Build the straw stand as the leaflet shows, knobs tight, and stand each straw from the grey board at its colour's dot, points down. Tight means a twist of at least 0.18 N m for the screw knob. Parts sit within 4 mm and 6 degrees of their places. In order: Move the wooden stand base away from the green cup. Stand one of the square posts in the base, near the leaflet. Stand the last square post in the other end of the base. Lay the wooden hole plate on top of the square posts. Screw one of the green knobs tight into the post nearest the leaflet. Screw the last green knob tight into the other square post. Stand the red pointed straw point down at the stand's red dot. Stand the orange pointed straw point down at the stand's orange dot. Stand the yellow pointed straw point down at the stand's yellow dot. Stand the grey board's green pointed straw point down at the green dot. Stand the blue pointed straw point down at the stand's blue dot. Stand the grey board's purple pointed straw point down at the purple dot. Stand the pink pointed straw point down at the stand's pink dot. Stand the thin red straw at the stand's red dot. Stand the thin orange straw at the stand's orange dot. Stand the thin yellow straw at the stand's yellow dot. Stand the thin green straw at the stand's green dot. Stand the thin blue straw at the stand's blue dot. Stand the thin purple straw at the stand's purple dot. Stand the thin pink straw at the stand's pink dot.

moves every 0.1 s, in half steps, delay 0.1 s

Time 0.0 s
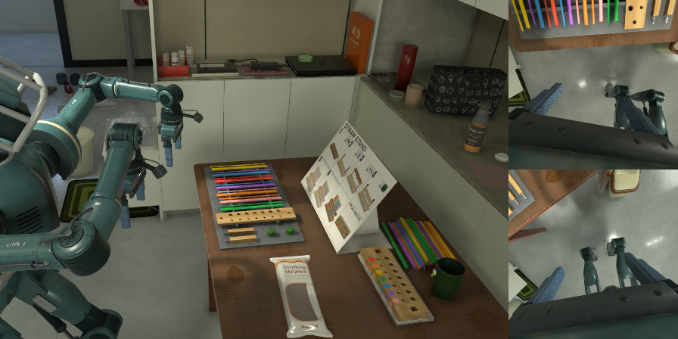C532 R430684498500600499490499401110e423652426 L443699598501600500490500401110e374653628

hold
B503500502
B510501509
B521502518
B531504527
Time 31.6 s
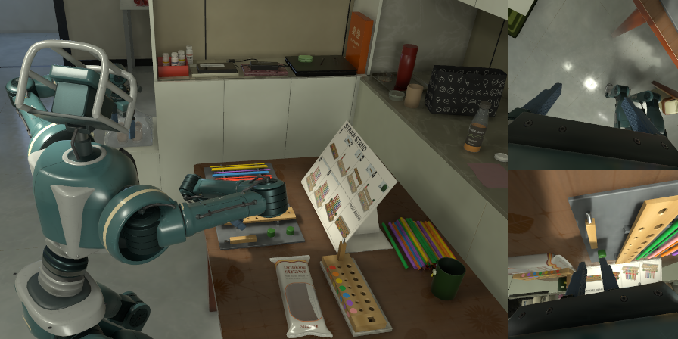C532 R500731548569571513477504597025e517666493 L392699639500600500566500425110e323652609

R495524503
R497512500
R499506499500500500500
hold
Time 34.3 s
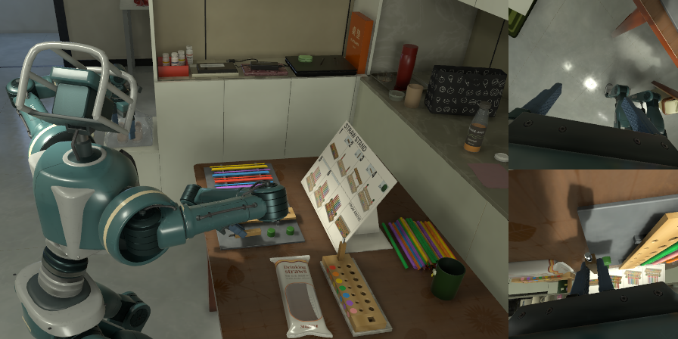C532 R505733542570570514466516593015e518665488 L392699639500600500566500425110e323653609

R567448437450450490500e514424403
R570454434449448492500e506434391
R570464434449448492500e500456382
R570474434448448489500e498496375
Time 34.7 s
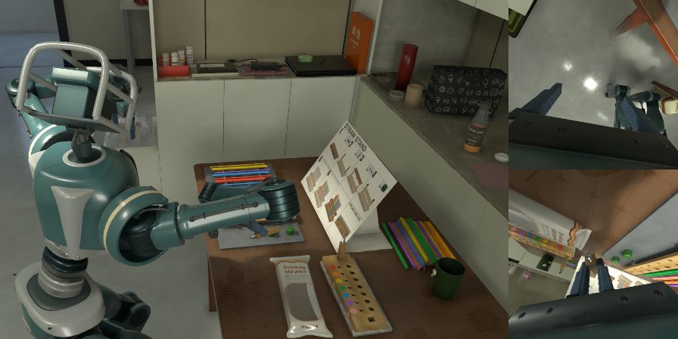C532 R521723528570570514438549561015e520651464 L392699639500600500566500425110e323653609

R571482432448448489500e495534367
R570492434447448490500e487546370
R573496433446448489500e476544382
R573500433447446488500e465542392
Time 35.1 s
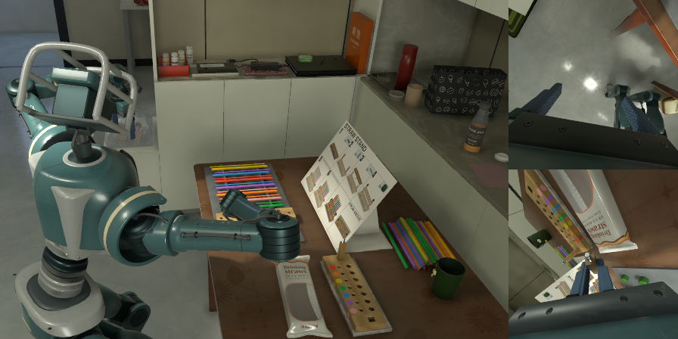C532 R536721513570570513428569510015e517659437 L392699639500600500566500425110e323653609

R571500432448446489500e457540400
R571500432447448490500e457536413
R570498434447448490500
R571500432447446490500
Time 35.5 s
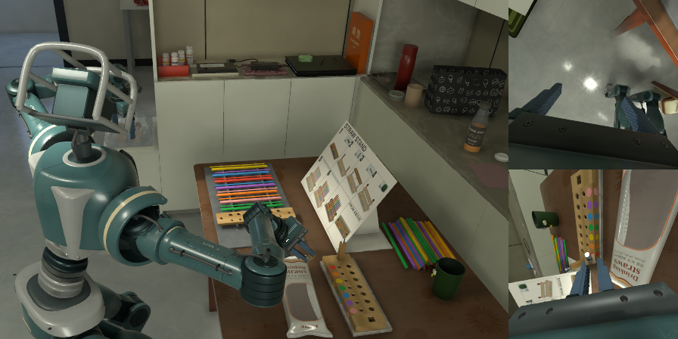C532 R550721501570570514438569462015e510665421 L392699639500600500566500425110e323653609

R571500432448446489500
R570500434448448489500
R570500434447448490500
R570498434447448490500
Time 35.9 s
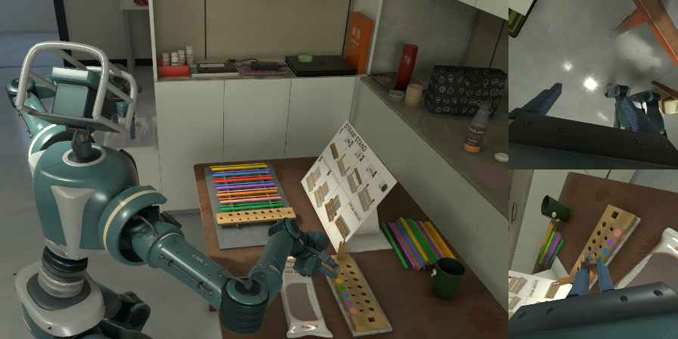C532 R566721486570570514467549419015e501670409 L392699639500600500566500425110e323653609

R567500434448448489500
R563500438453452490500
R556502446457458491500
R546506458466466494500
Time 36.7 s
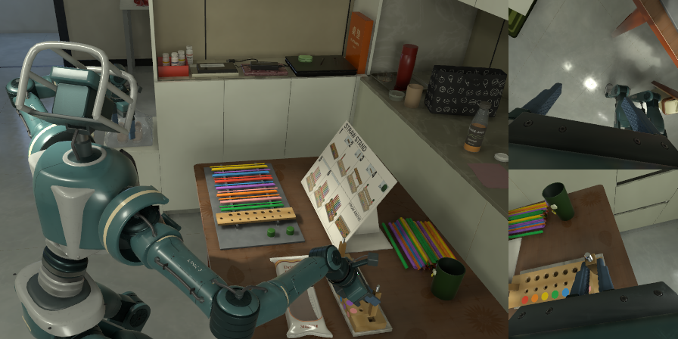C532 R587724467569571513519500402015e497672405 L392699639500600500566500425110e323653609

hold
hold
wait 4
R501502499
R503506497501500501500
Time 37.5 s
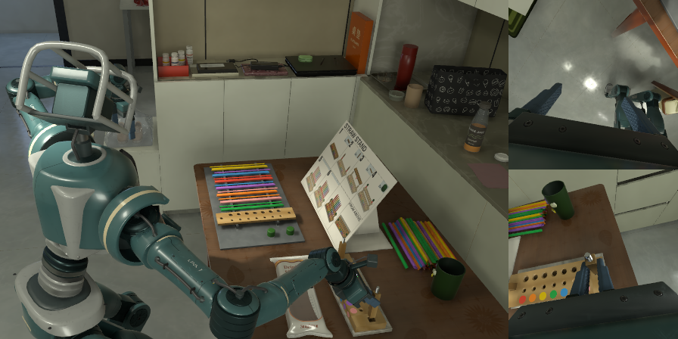C532 R587725467570570514520500402015e497672405 L392699639500600500566500425110e323653609

R501510499
R500512500
R500512500
R501510499
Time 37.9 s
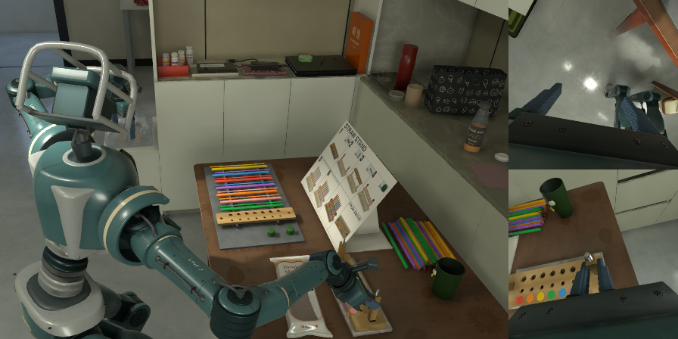C532 R587727467569571514520500402015e497672406 L392699639500600500566500425110e323653609

R501510499
R500510500
R499512499
R499512499
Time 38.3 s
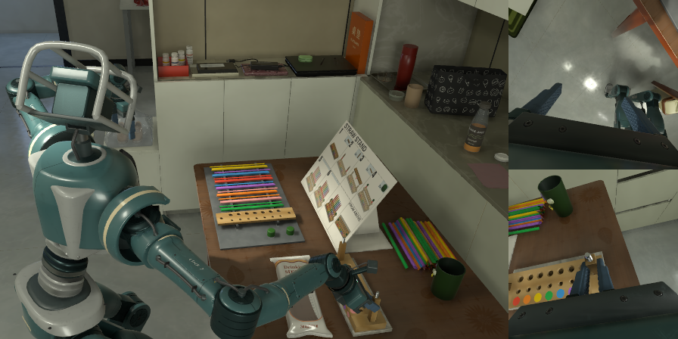C532 R587729467570570514520501402015e498672406 L392699639500600500566500425110e323653609

R499512499
R499512499
R499512499
R499512499
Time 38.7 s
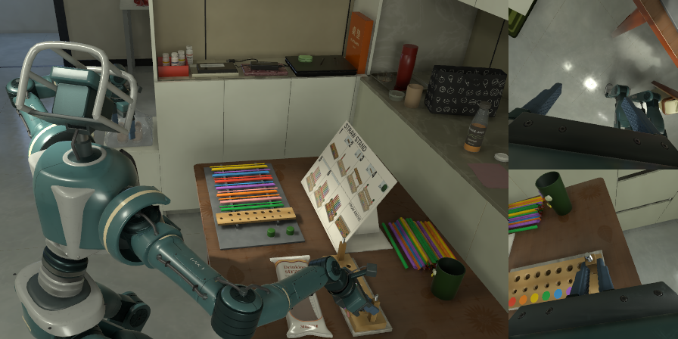C532 R587731467570570515520501402015e498672406 L392699639500600500566500425110e323653609

R499512499
R499512499
R499510499
hold
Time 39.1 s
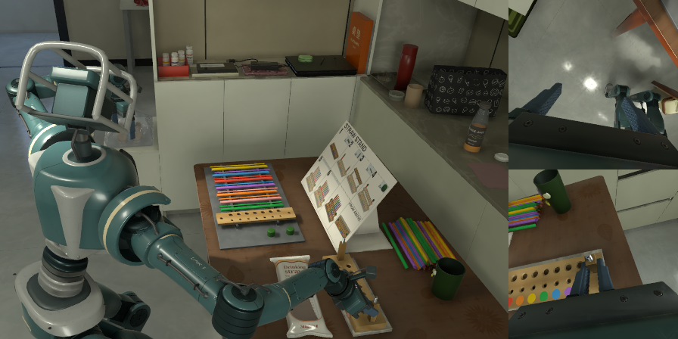C532 R587733467570570514520501402015e499672407 L392699639500600500566500425110e323653609

hold
R500502500500500500500
hold
hold
hold
R500500500
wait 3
R500500500500500500514
R500500500500500500510
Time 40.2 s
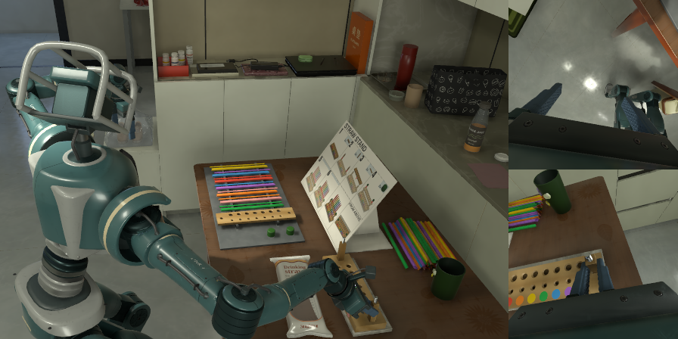C532 R587733467570570514520501402015e498672407 L392699639500600500566500425110e323653609

hold
hold
hold
hold
R486490498500500503500
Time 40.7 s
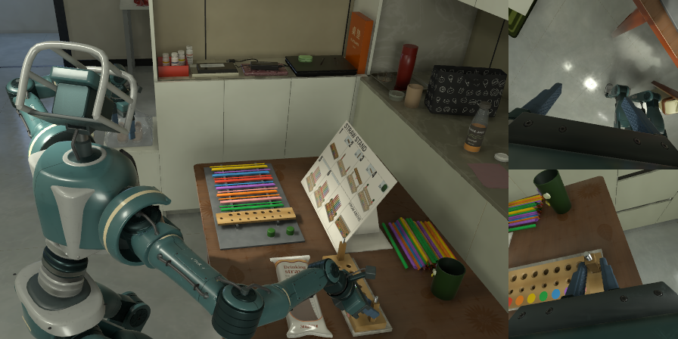C532 R587733467570570514520501402025e498672407 L392699639500600500566500425110e323653609

R471474493
R467450492499502501500
R470434495
R481430497500500500500
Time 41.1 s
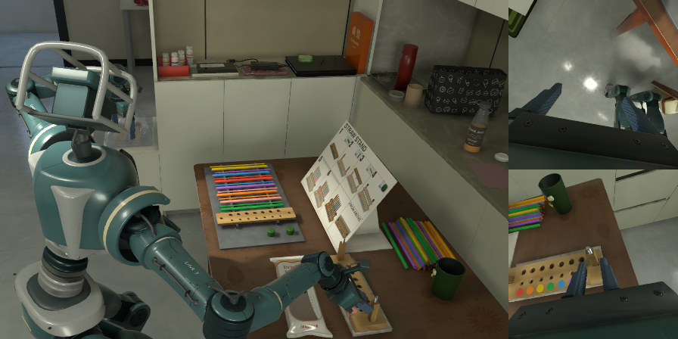C532 R581723465569571514519500402025e493673402 L392699639500600500566500425110e323653609

R494436498
R501452501
R501468501
R501484501
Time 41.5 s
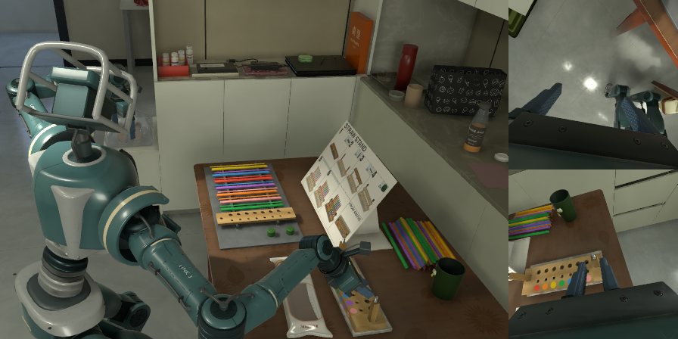C532 R580713465569571514519501402025e491674401 L392699639500600500566500425110e323653609

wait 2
R500500500
hold
R500500503
R502498510500500503500
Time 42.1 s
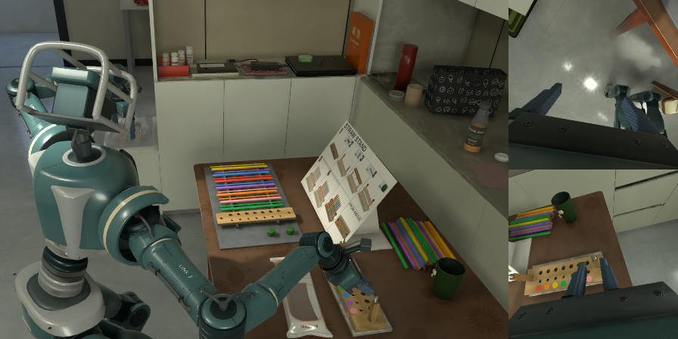C532 R580712465569571514519501402025e492673401 L392699639500600500566500425110e323653609

R503496521
R505496534502500504500
R504496547502500507500
R503496556502500510500
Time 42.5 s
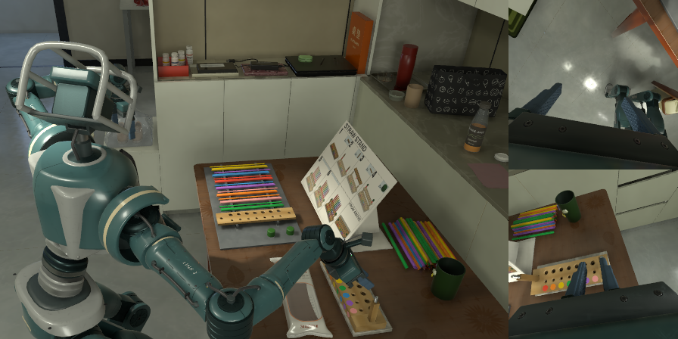C532 R581711471567573514519502402025e495672403 L392699639500600500566500425110e323653609

R500496569502500510500
R496496582502500513500
R490498593502500515500
R485500604502500515500
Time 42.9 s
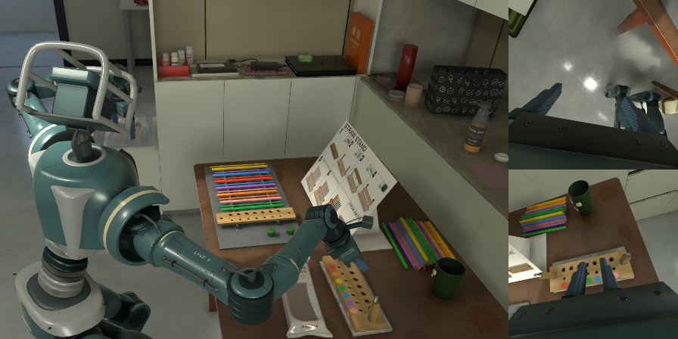C532 R580710487560578515519505402025e505668413 L392699639500600500566500425110e323653609

R475502612502500515500
R462504621501500520500
R449508626500500521500
R438512627500500521500
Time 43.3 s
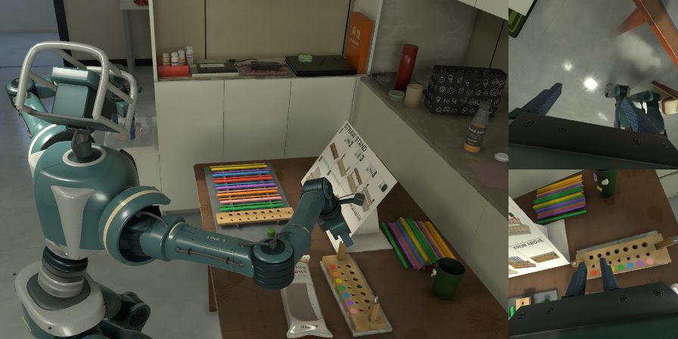C532 R573711513549586516518508402025e516664431 L392699639500600501566500425110e323653609

R427516625498500523500
R415518623498498523500
R405518619496498523500
R397518609496498523500
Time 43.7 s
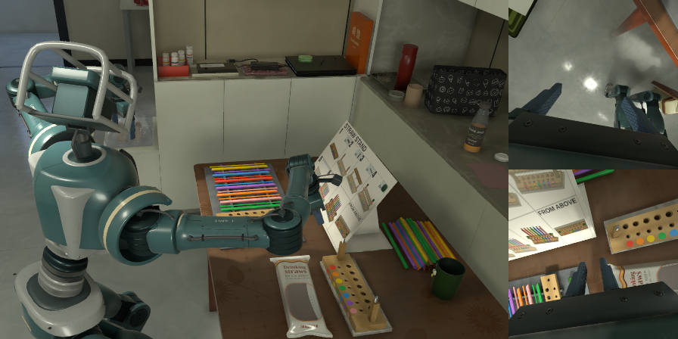C532 R556714540533593515517509402025e522662454 L392699639500600500566500425110e323653609

R391520601493498523500
R390518587493498523500
R390516576493498520500
R393514566493498517500e482518578
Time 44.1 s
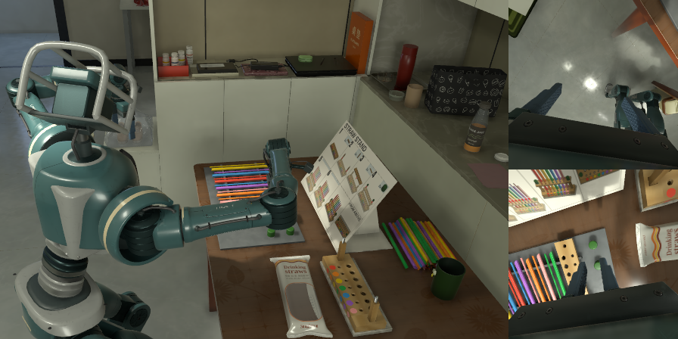C532 R531719561516598509516506402025e521663477 L392699639500600500566500425110e323653609

R403512555493498517500
R413512543492498515500
R424508534494498513500
R438504525494498510500
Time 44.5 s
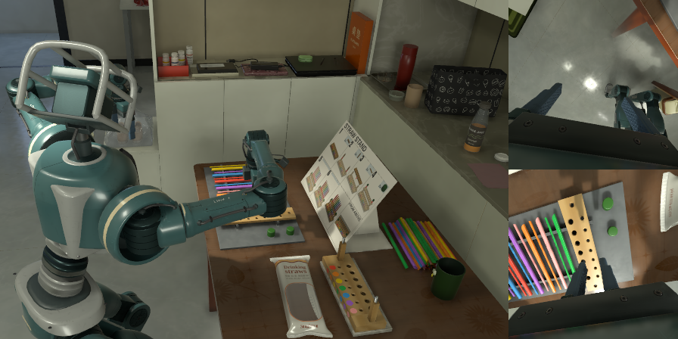C532 R510721572505600503517502402025e516666493 L392699639500600500566500425110e323652609

R453504517496498507500
R471502509499498504500
R486500504
hold
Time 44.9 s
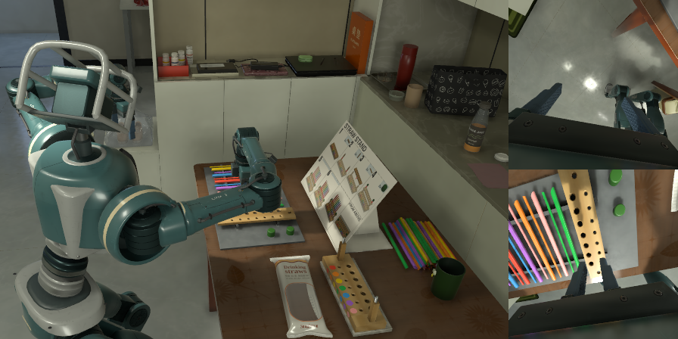C532 R501722575500600500518500402025e513667500 L392699639500600500566500425110e323652609

hold
R501504501500500500540
R500524500500500500540
R500544500500500500540
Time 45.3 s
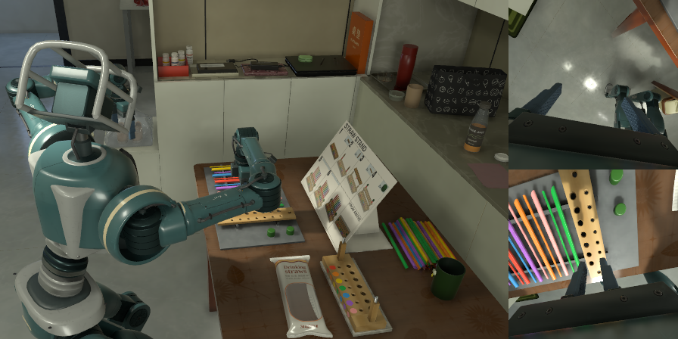C532 R501722575500600500518500402025e513667500 L392699639500600500566500425110e323652609

R501556499500500500540
R501556499500500500540
R500544500500500500540
R500528500500500500536
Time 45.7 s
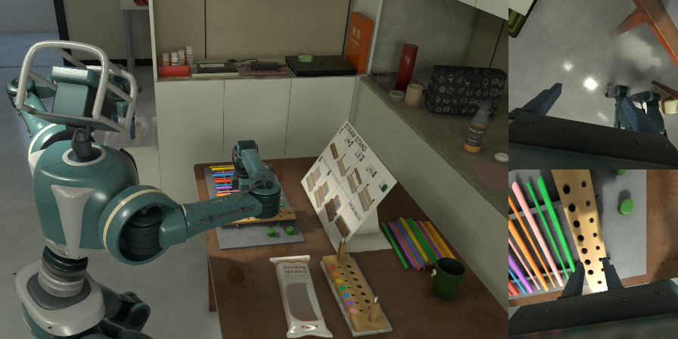C532 R501734575500600500518500402037e513672500 L392699639500600500566500425110e323653609

R500514500
hold
hold
hold
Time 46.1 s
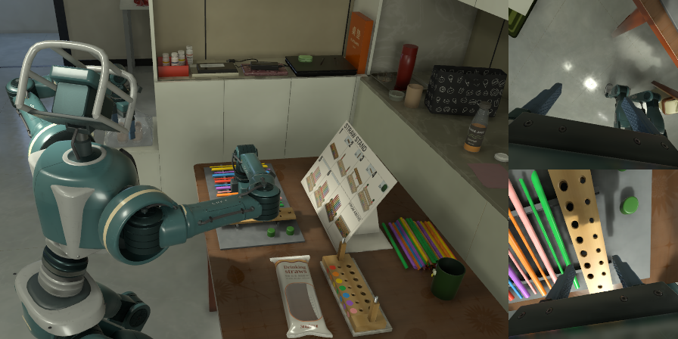C532 R501737575500600500518500402069e513674500 L392699639500600500566500425110e323653609

hold
R499518501
R497536500
R497540500
R500532500
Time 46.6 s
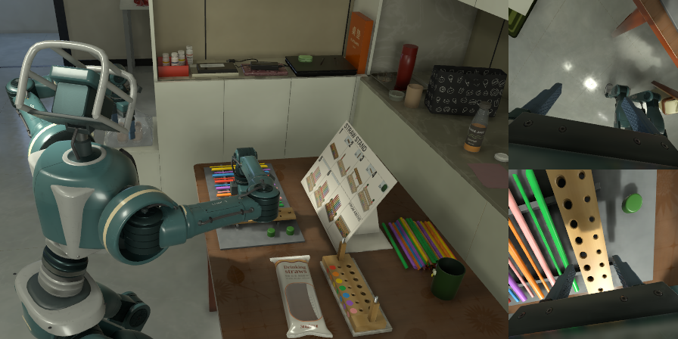C532 R501742575500600500518500402069e513677501 L392699639500600500566500425110e323653609

R500518500
R500506500
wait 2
R500500500500500500460
R500500500500500500460
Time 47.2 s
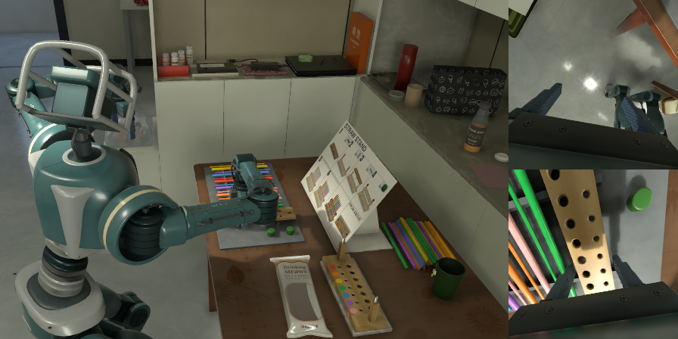C532 R501745575500600500518500402069e512678501 L392699639500600500566500425110e323653609

R500500500500500500460
R500500500500500500460
R500500500500500500490
R500500500500500500490
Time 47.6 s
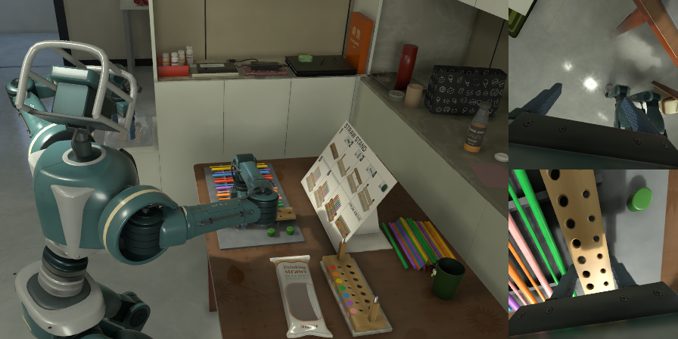C532 R501745575500600500518500402057e512678501 L392699639500600500566500425110e323653609

R500488500500500500490
R500468500
R500442500
R500420500
R509404490500506500500
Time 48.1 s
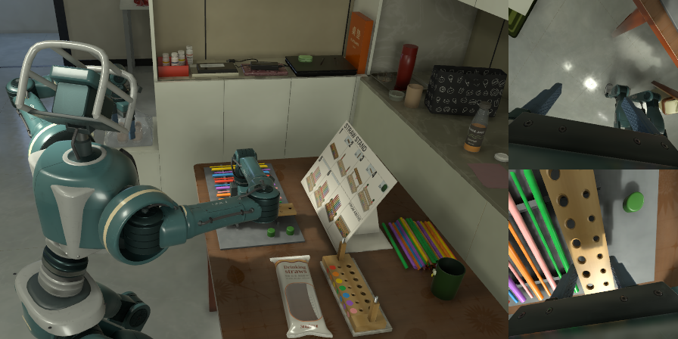C532 R501738575500600500518500402057e513675500 L392699639500600500566500425110e323653609

R524398470500518500500
R544418448500534500500
R561452426500548500500
R571480411499554501500
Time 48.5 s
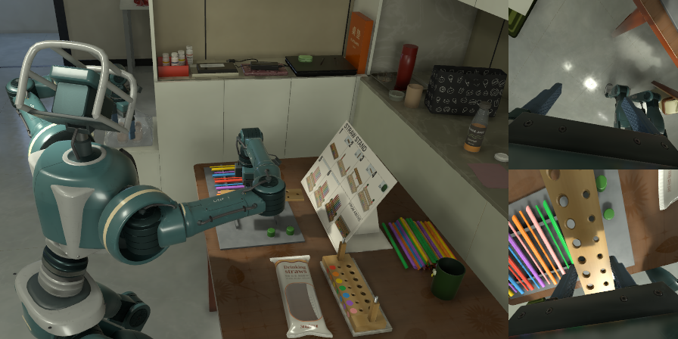C532 R508717567500600501500501400057e518665488 L392699639500600500566500425110e323653609

R574494405499556501500
R575498406499558499500
R574498408499558499500
R574498408499558501500
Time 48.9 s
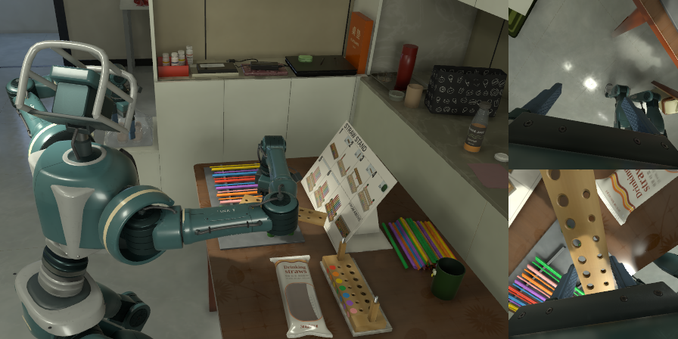C532 R522716549500600501462501407057e522665473 L392699639500600500566500425110e323653609

R575498406500558500500
R574500408499556499500
R574498408499556499500e492498431
R571498411500556500500e489498437
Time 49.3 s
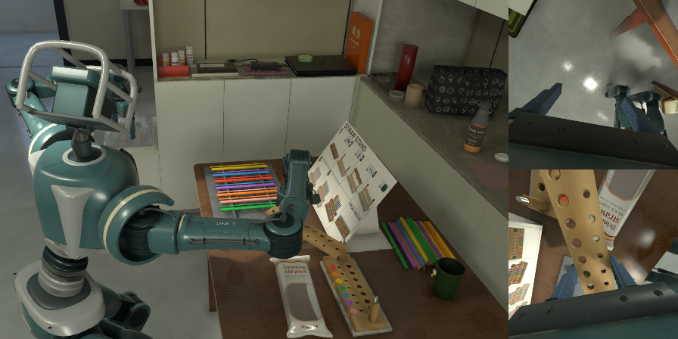C532 R539715528500600500426500433057e522666454 L392699639500600500566500425110e323653609

R569498414500554500500e488496447
R559500424499546499500e489498458
R549498439499536499500
R536500457500526500500
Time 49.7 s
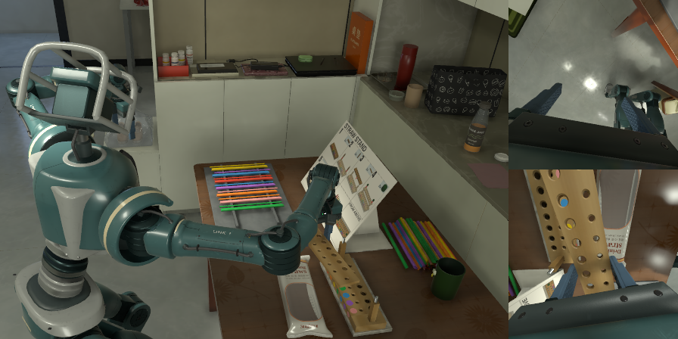C532 R555715508500600500405500470057e519665441 L392699639500600500566500425110e323653609

R521504473500516500500
R509506487497508500500
R504504496
hold
